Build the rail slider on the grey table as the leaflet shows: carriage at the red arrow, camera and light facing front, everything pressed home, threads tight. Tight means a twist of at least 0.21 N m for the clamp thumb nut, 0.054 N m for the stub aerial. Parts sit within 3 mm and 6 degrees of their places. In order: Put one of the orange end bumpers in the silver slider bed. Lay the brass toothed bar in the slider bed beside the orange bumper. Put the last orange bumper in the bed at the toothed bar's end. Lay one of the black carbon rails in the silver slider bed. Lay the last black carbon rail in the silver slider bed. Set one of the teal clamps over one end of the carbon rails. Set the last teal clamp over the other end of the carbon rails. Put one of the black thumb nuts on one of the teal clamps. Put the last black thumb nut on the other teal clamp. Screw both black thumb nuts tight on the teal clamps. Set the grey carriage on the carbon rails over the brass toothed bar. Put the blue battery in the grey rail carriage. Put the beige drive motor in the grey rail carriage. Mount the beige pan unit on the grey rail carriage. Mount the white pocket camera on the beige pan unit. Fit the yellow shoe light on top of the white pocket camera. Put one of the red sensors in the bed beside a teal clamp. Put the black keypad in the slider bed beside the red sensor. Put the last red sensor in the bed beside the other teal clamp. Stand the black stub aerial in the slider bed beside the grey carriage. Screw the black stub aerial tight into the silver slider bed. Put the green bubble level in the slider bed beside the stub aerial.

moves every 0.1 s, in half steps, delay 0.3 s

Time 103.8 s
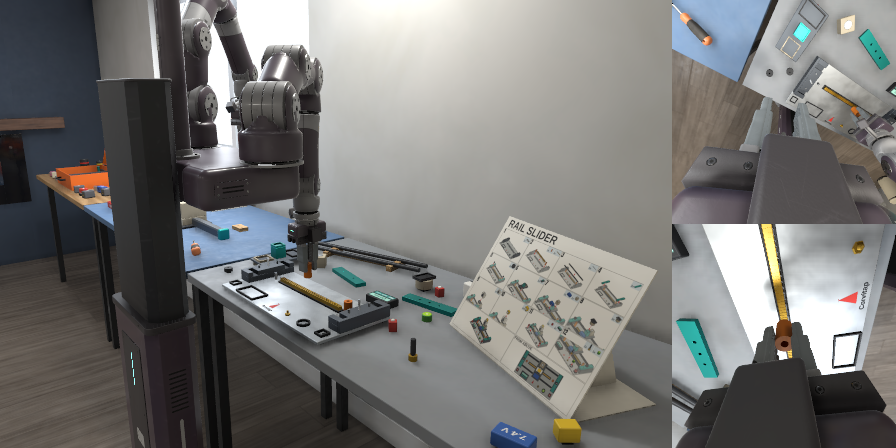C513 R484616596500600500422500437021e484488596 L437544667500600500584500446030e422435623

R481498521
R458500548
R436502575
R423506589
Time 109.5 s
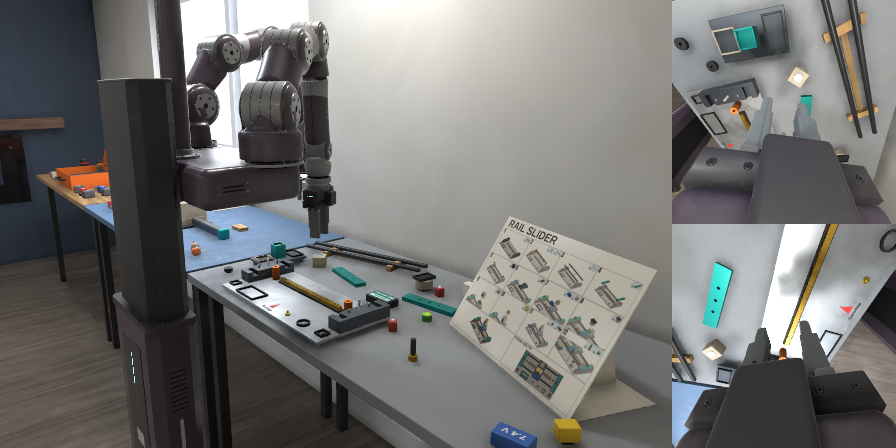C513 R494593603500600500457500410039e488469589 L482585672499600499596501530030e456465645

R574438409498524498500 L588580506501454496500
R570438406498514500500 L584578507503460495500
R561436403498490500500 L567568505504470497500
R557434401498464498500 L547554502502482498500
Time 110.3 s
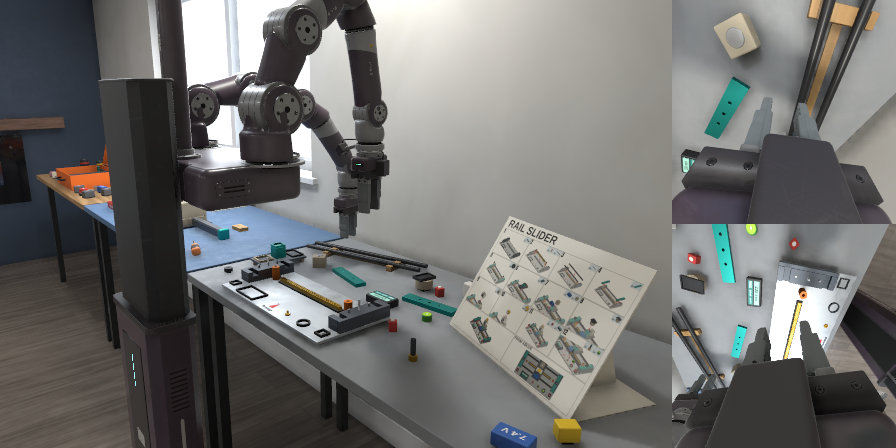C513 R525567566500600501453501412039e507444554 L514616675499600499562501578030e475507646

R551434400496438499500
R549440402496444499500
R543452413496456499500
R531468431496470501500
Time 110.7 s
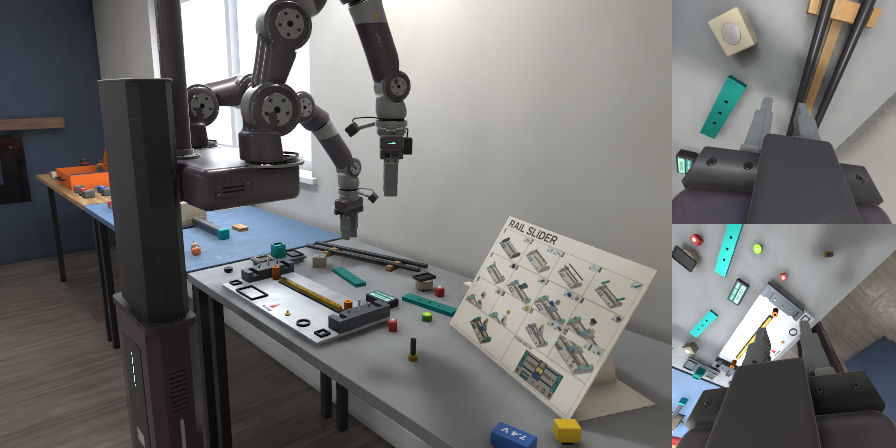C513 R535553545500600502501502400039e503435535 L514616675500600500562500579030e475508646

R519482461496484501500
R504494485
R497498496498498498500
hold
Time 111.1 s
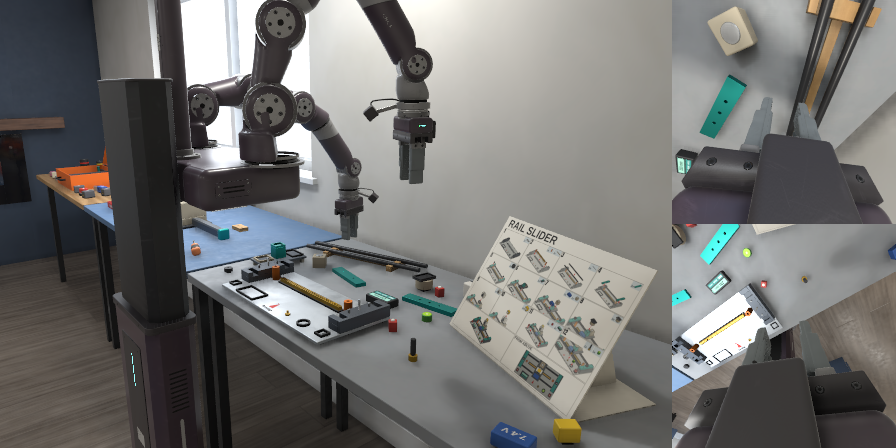C513 R544544529499600501530501404039e500432525 L514616675500600500562500579030e475509646

R498498498
hold
hold
B504500500
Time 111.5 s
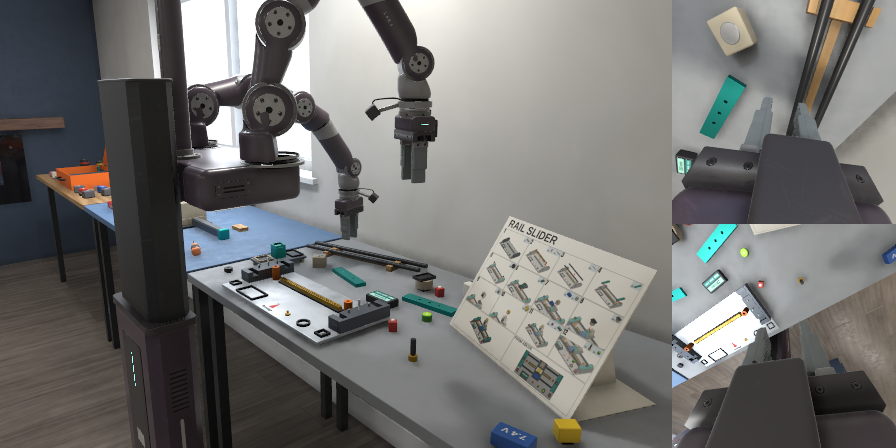C513 R544544529500600500530500405039e500432525 L514616675500600500562500579030e475509646

B515502500
B529503500
B539504499
B542504499
B537504500
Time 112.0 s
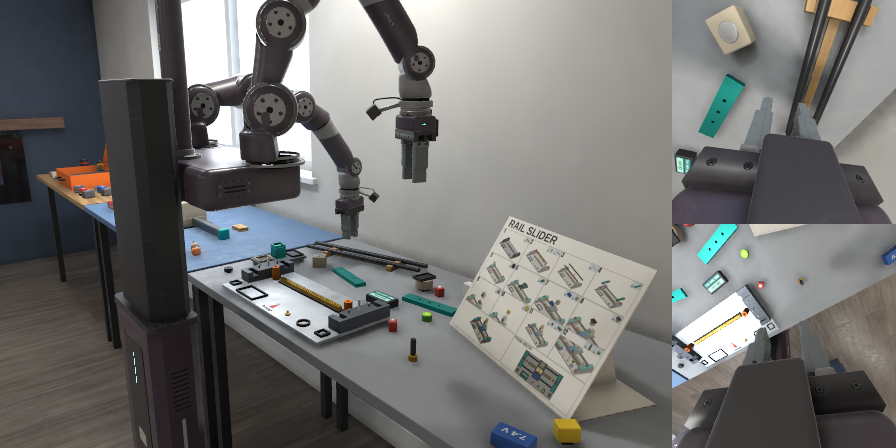C513 R545544529500600500530500405039e502432527 L515615676501600500562499579030e477509648

B526503500
hold
hold
hold
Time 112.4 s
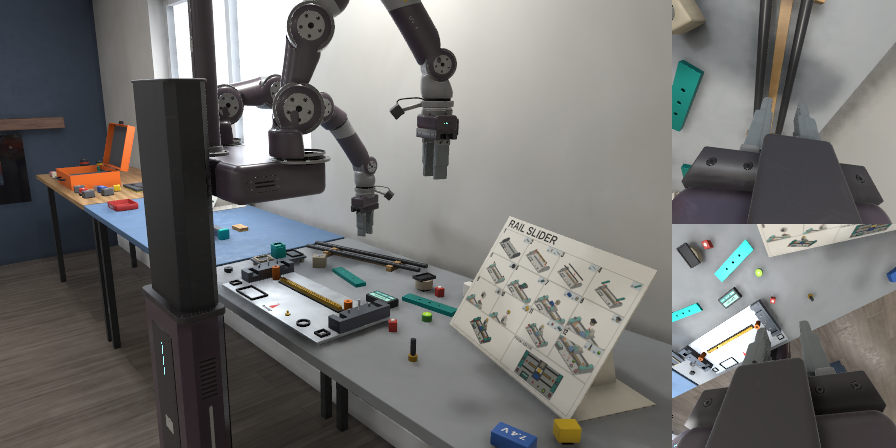C513 R561545544499600500530500405039e515432540 L531617691500600500562500579030e491508661

hold
hold
hold
hold
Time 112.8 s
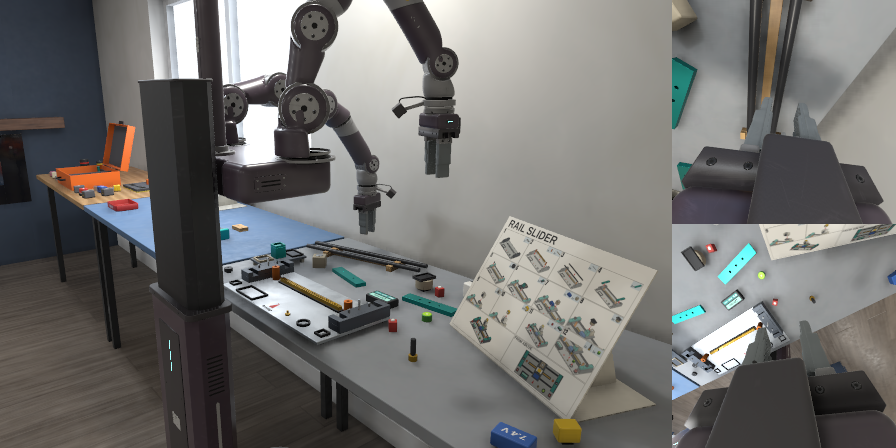C513 R558544542500600500530500405039e515432540 L529615689501600500562499579030e491508661

hold
hold
hold
L495540495
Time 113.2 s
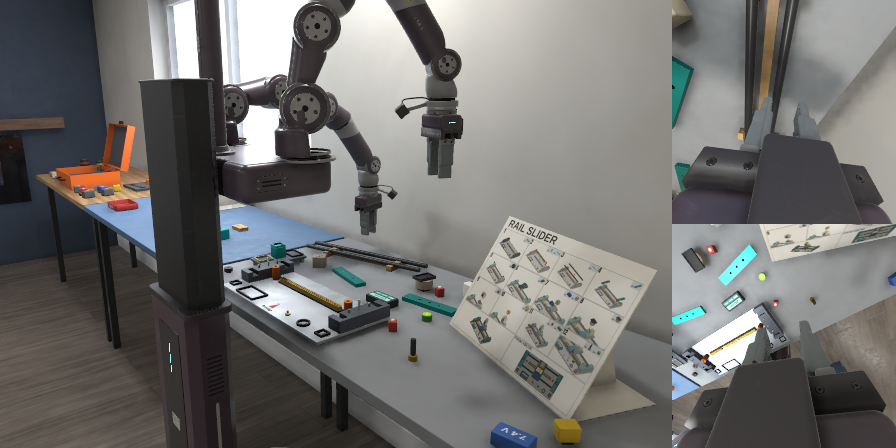C513 R561544544500600500530500405039e516432540 L531617691500600500562500579030e491509661

L493582493
L493594493
L495576495
L495544495
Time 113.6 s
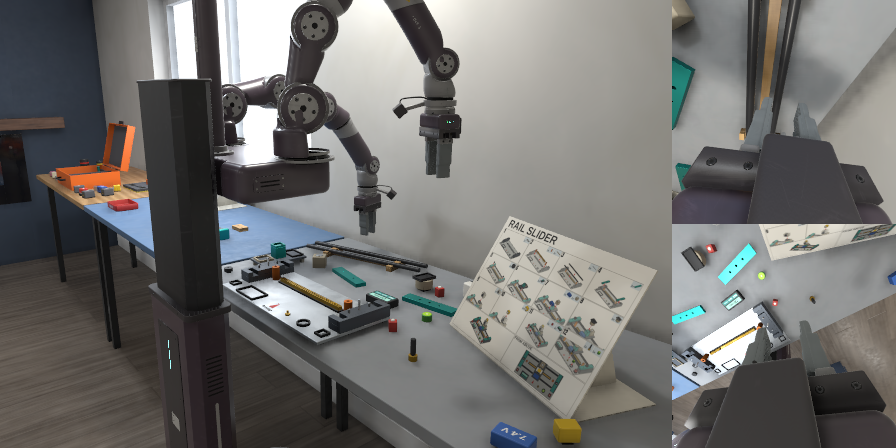C513 R560544543500600500530500405039e516432540 L530619690500600500562500579030e491511661

hold
L498500500
L498500500500500500470
hold
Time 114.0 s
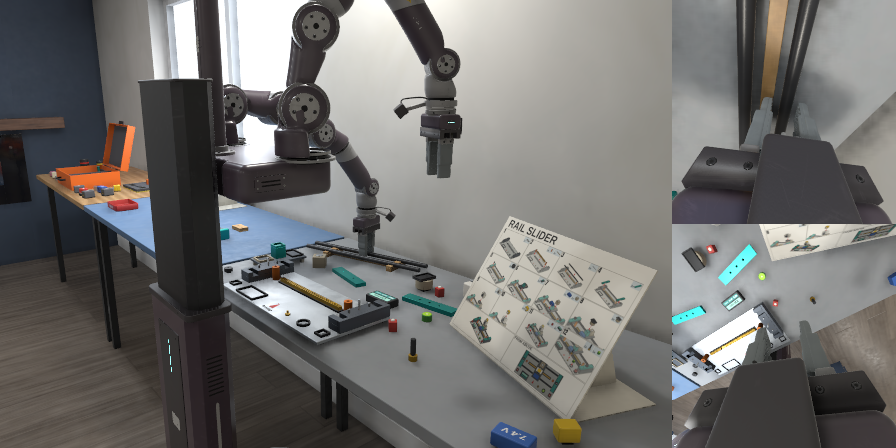C513 R560544544500600500530500405039e516432540 L529635689500600500562501579030e490528659

hold
hold
hold
hold
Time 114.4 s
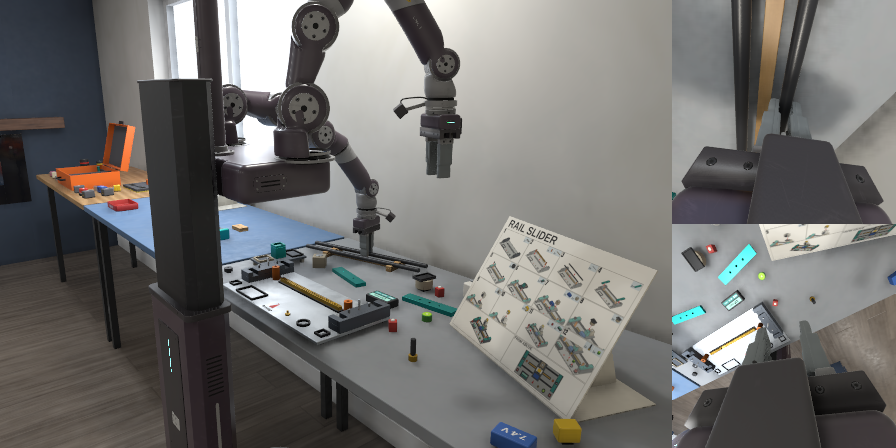C513 R560544544500600500530500405039e516432540 L529635689500600500562500579014e490529659

hold
L495468491
L491442477
L478436442500504500500
L461450404500508500500
L454466383500510500500
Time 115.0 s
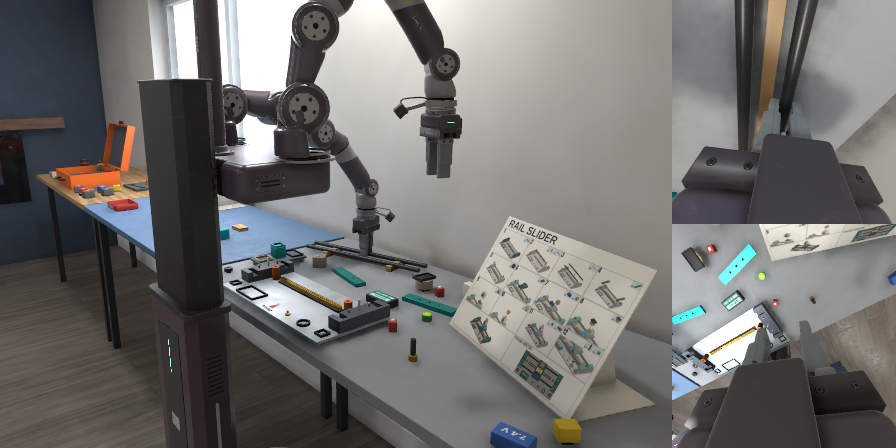C513 R560544544500600500530500405039e516432540 L529633688500600500562500579014e490525659

L451482378498510502500
L451494380498510502500
L453498379498512502500
L453498377498514500500
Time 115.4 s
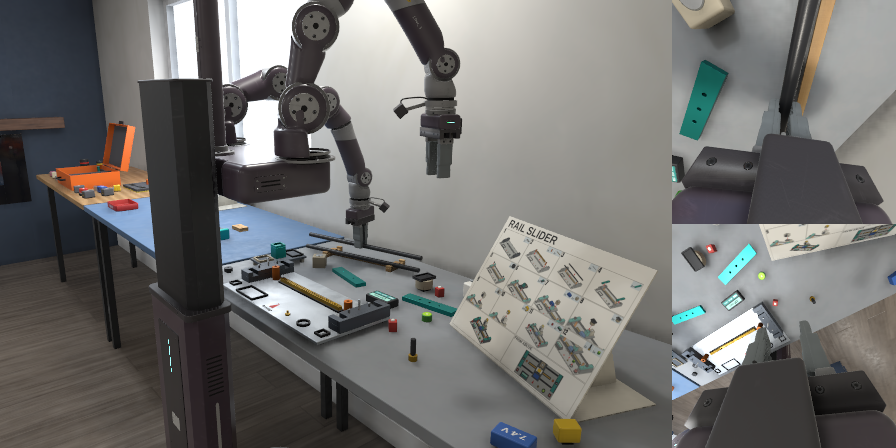C513 R560544543500600500530500405039e516432540 L521622668501600501566498575014e494501650

L451496378498514500500
L449498376498512500500
L451500378498510500500
L451500380500510502500
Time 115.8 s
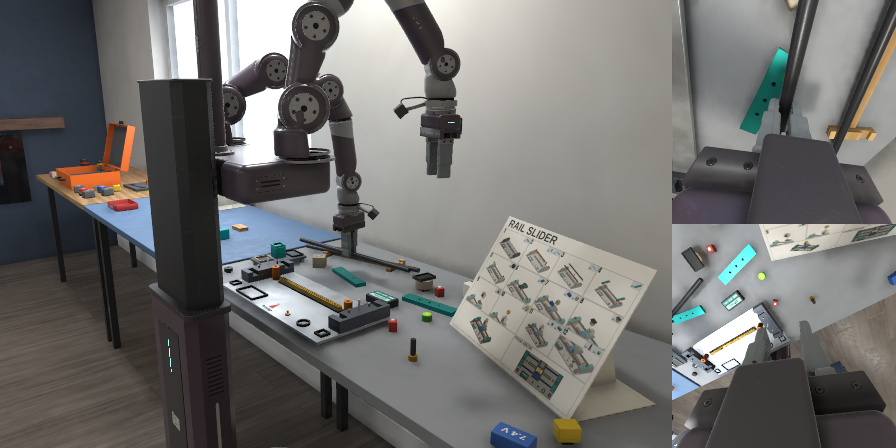C513 R560544544500600500530500405039e516432540 L512622645501600501572499570014e496496639

L454502383500510500500
L458508401
L470512427496504501500
L483510462e501512465
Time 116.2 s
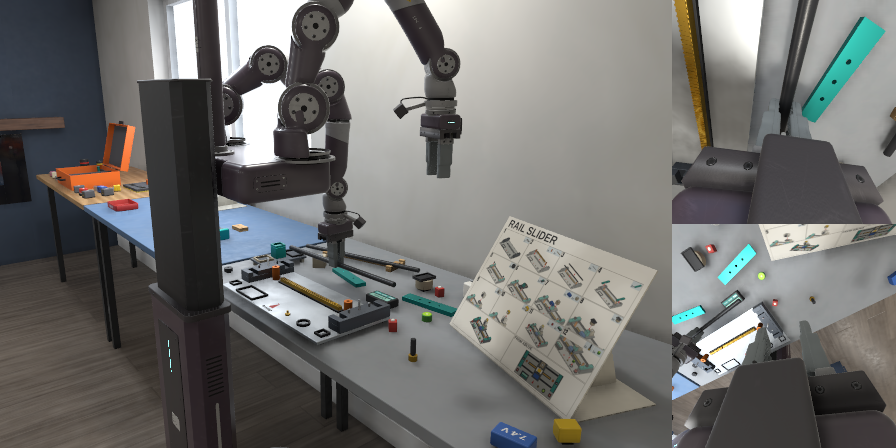C513 R560544543500600500530500405039e516432540 L502622620500600501577499564014e498495619

hold
hold
L500498500
hold
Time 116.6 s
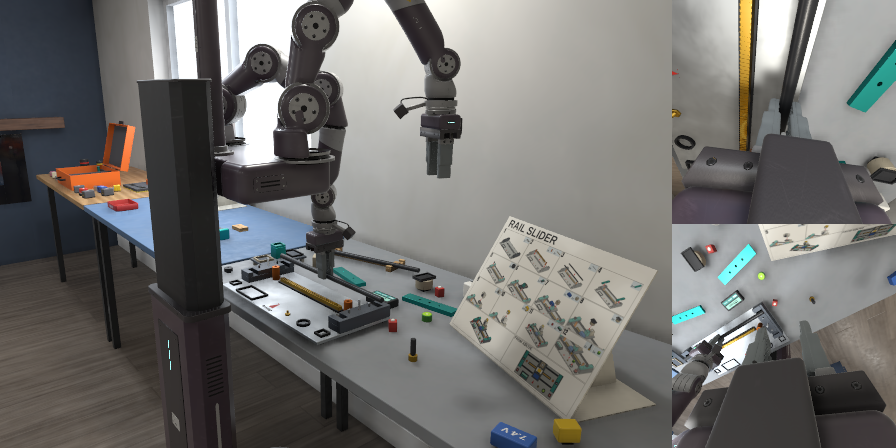C513 R560544543500600500530500405039e516432540 L495624604500600500579500561014e497497604

L498498498
hold
hold
hold
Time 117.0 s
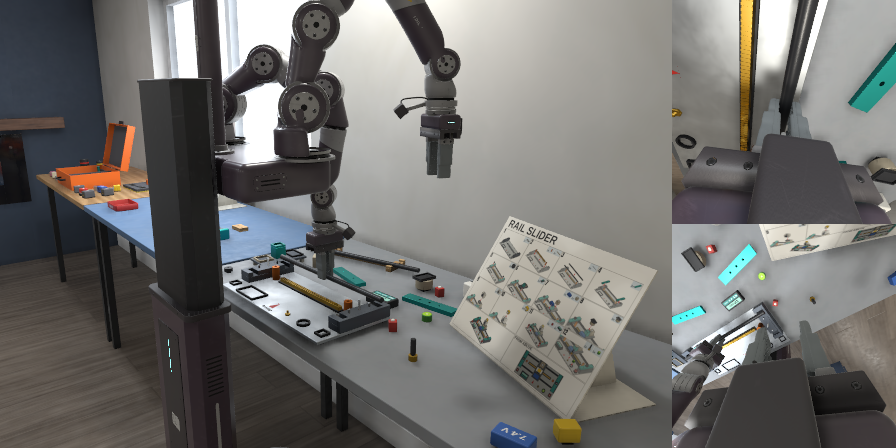C513 R560544543500600500530500405039e516432540 L495624604500600500579500561014e497497604

L496500501
hold
hold
hold
L496498503
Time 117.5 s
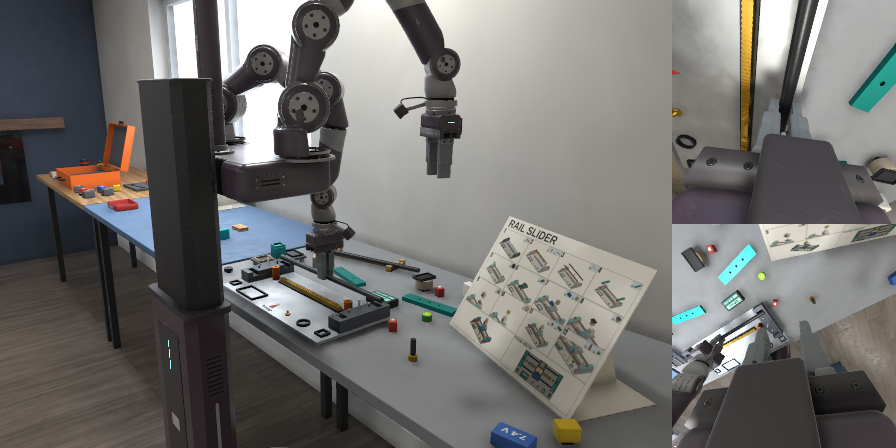C513 R560544543500600500530500405039e516432540 L495624604500600500579500561014e497497604

L495502507
L495504509
L493504509
L495504507502500500500
L496506503
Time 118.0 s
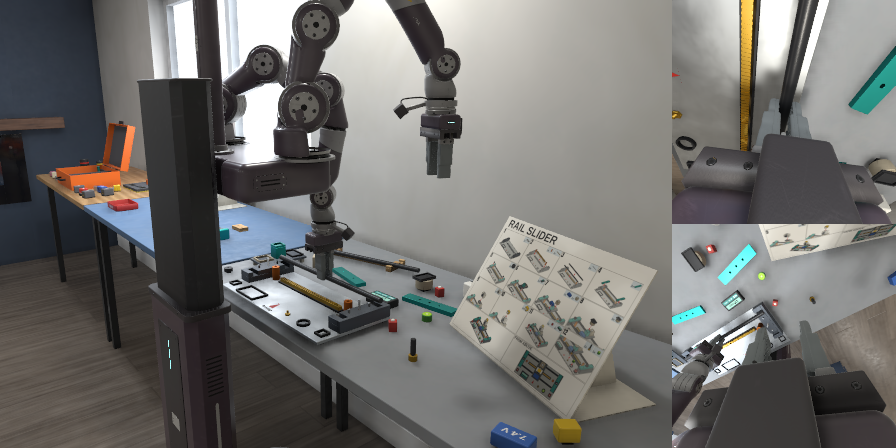C513 R560544543500600500530500405039e516432540 L495625605500600500579500561014e498497604

L496506501
L496504501
L498504500
L498504500
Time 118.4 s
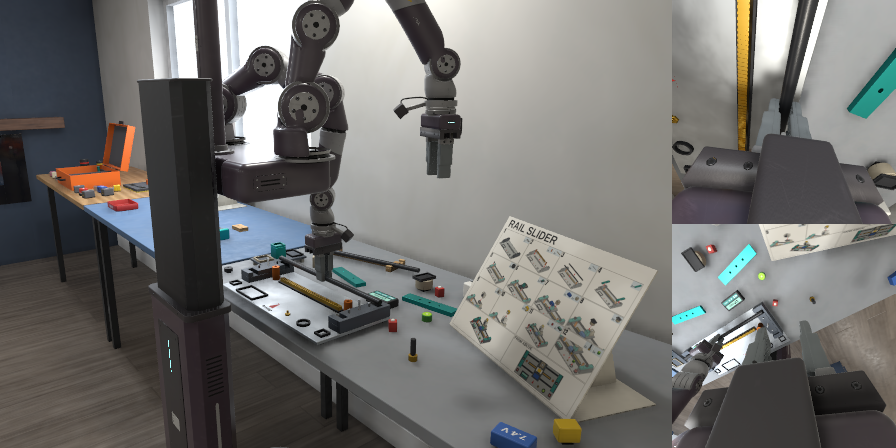C513 R560544543500600500530500405039e516432540 L494626606500600501579500561014e498499605

L498506500
L498508500
L498510500
L498510500
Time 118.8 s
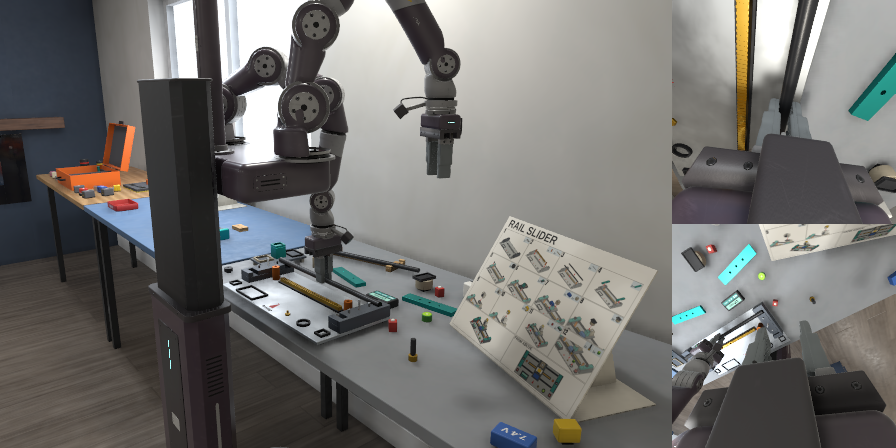C513 R560544543500600500530500405039e516432540 L494627606500600501579500561014e498500605

L498508500
L498506500
L496504501
L496506501
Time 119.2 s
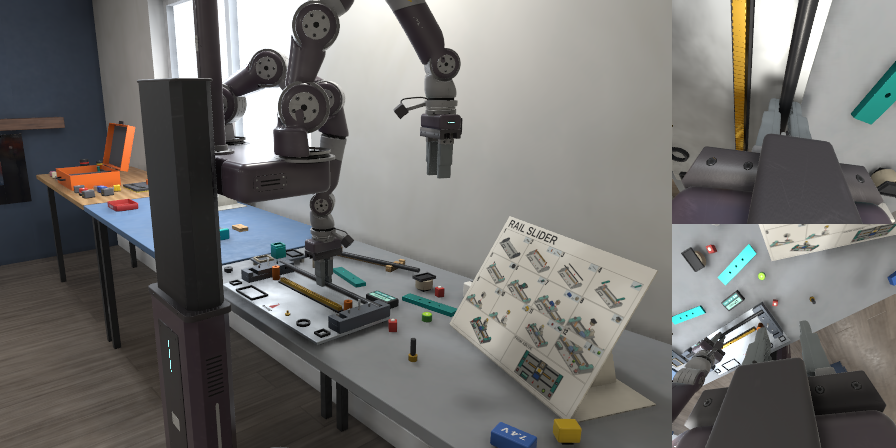C513 R560544543500600500530500405039e516432540 L494630606500600500579500561014e498502605

hold
hold
L496502501500500500518
L496500501
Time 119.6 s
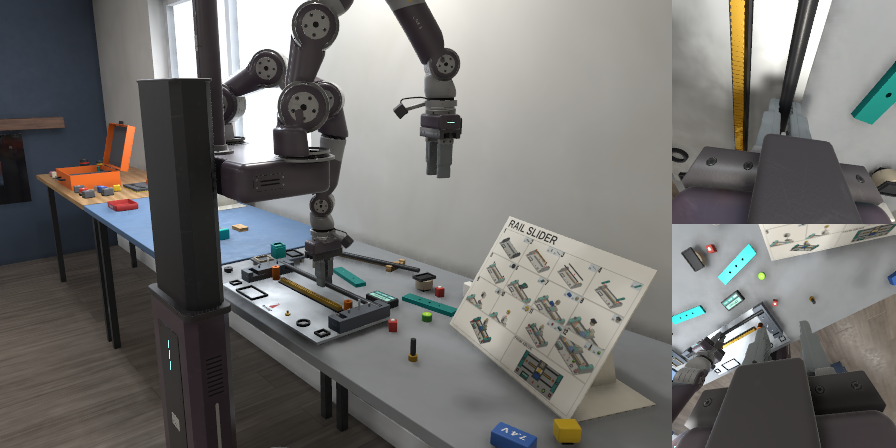C513 R560544543500600500530500405039e516432540 L495630606500600501579499561014e498503605

L496498501
hold
hold
L498498500
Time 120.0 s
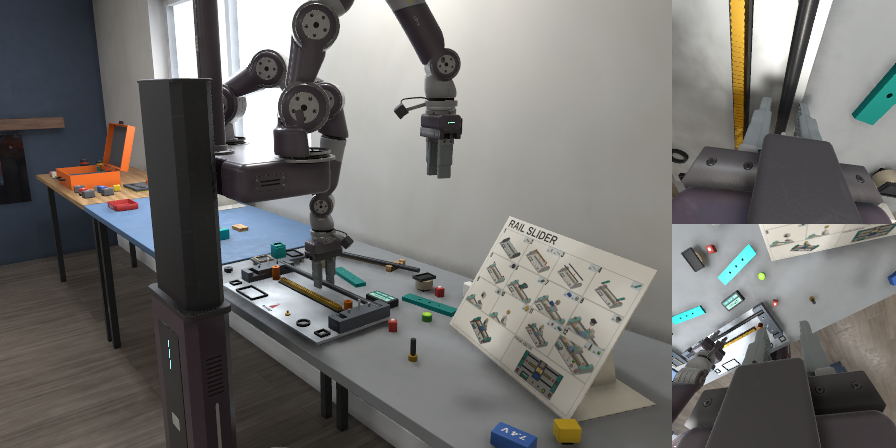C513 R560544543500600500530500405039e516432540 L494630606500600501579500561032e498503605

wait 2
L498470500
L499442506500500500497
L509432533
L521438566500502500500
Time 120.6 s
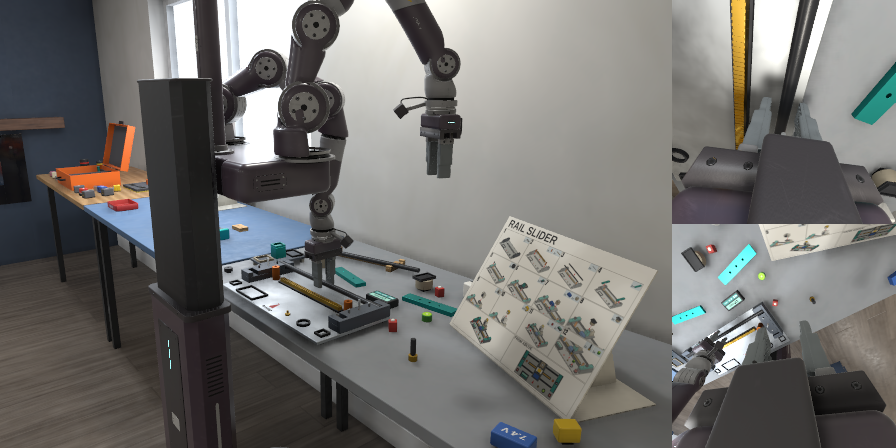C513 R560544543500600500530500405039e516432540 L494630606500600501579500561032e498501605

L531456593500496500500
L535476608500488500500
L540490614500482500500
L540494614500478500500
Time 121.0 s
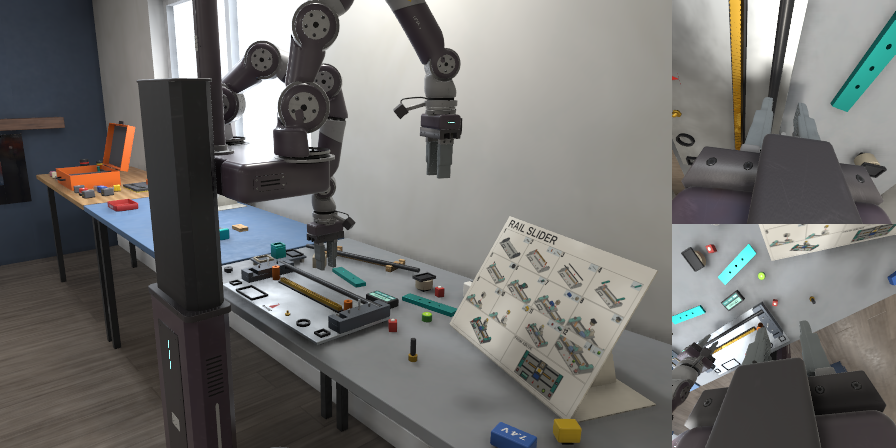C513 R560544543500600500530500405039e516432540 L497617612501600500579499561029e497490612

Re500502500 L538496614500478500500e483510579
L538496614500482500500
L536498616502486500500
L538498618502490500500
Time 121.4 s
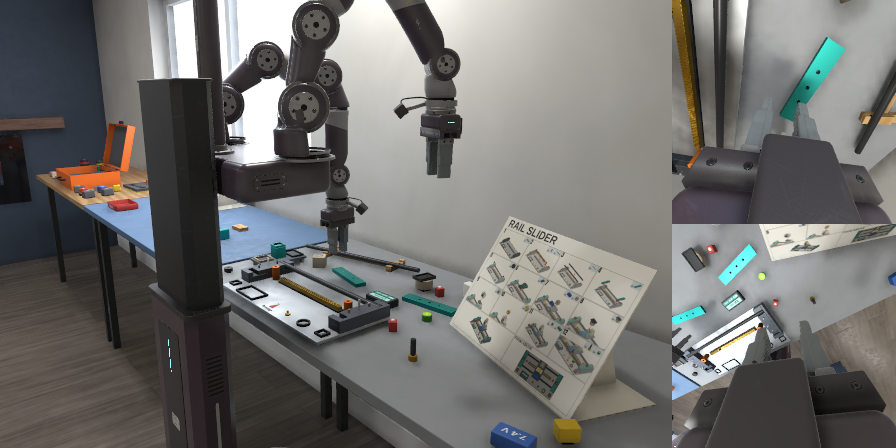C513 R560544544500600500530500405039e516432540 L506614636500600500572500570029e495488633

L538500616502494500500
L537502610502496500500
L531506591
L519508568504498497500
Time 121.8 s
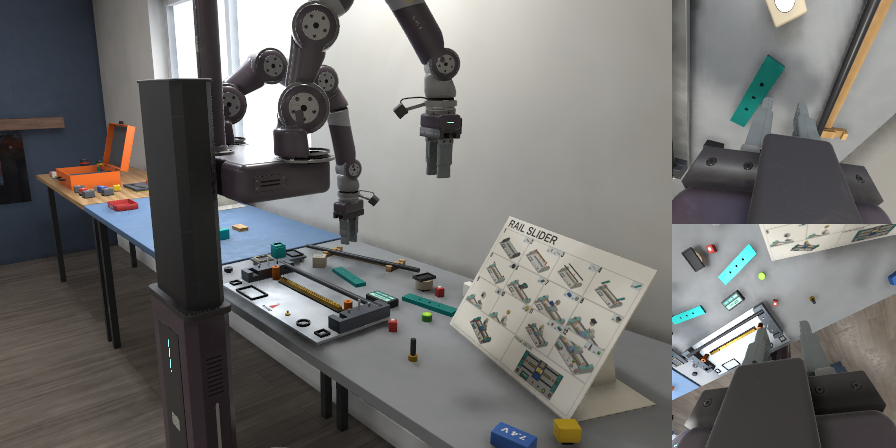C513 R560544543500600500530500405039e516432540 L514614659500600499564501577029e492492648

L509504537
hold
L500498502
L500500500500500500500
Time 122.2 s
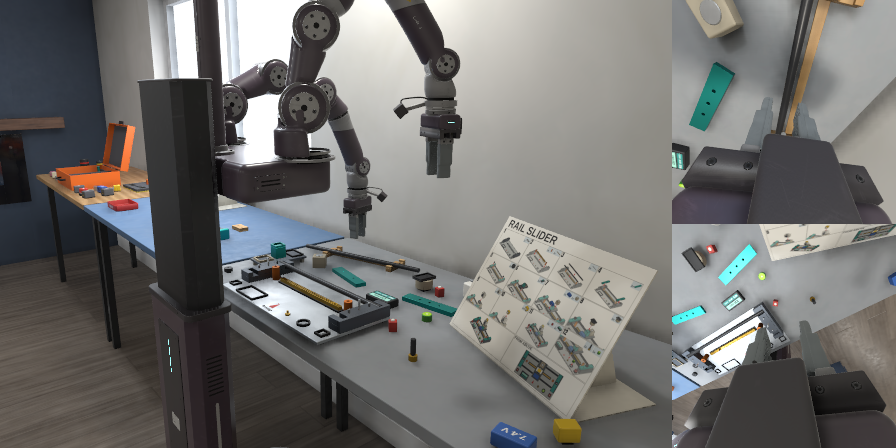C513 R560544544500600500530500405039e516432540 L521616679500600499562501579029e491499657

hold
hold
L495540497
L493580493
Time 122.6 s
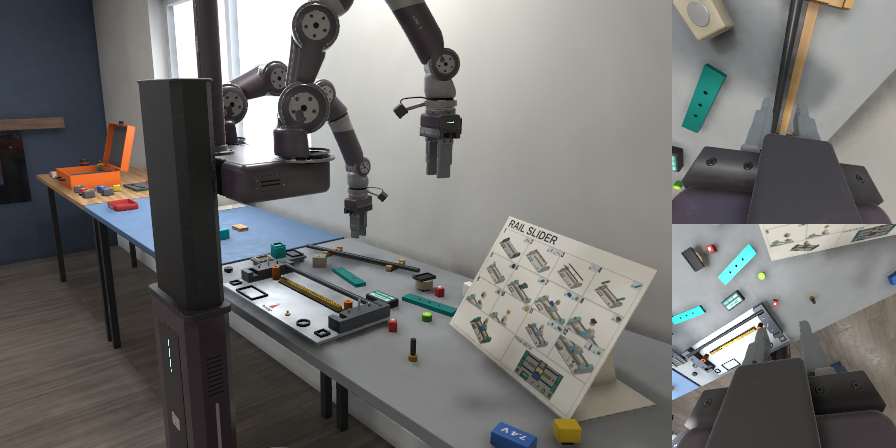C513 R560544543500600500530500405039e516432540 L522616680500600500562500579029e490500658

L493590493
L498574498
L498546498
hold
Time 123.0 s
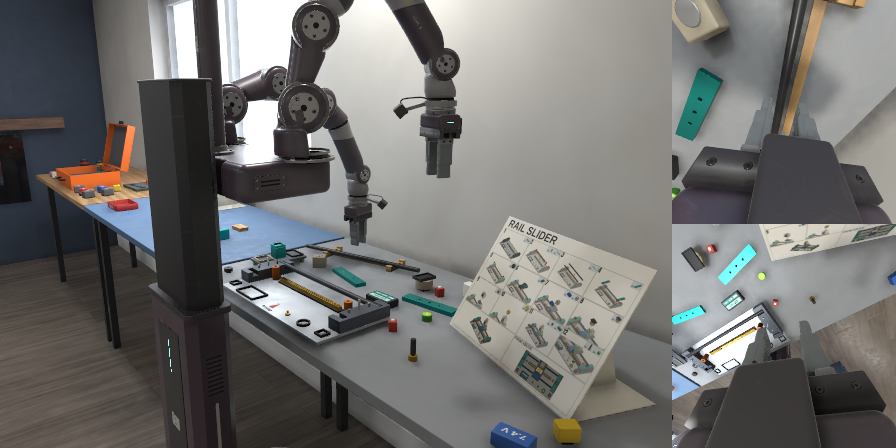C513 R560544543500600500530500405039e516432540 L521627679500600499562501579029e491513658

hold
L498498498500500500471
hold
hold
